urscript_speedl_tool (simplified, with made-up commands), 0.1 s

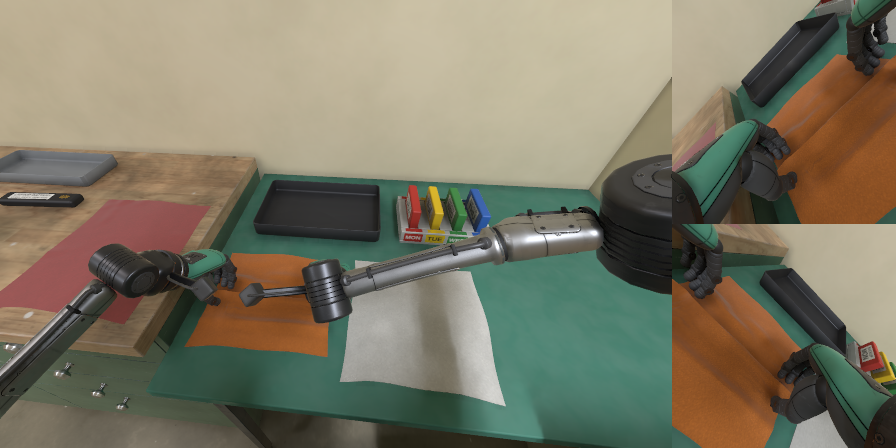R -33 485 302, 2 100 1, -7 -1 100, 27, tips 15 26 125, 21 68 125, 4 68 126, -12 68 121, -27 70 110. L -239 485 326, -1 100 1, -30 1 -96, 27, tips 15 -26 124, 21 -68 125, 4 -68 125, -12 -68 121, -28 -71 109. Base. Head 6 38. Camera 1351, -1 67 74, 100 1 0

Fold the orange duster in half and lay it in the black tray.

right: speedl(in_tool([0.000, 0.004, 0.003, 0.00, 0.00, 0.00]), a=5)
right: rq_move(183)
right: set_thumb([0.000, 0.000, 0.000])
right: set_index([0.000, 0.000, 0.000])
right: set_middle([0.000, 0.000, 0.000])
right: set_ring([0.000, 0.000, 0.000])
right: set_little([0.000, 0.000, 0.000])
left: speedl(in_tool([0.000, 0.000, 0.000, 0.00, 0.00, 0.00]), a=5)
left: rq_move(183)
left: set_thumb([0.000, 0.000, 0.000])
left: set_index([0.000, 0.000, 0.000])
left: set_middle([0.000, 0.000, 0.000])
left: set_ring([0.000, 0.000, 0.000])
left: set_little([0.000, 0.000, 0.000])
set_base([0.000, 0.000, 0.00])
set_head([0.00, 0.00])
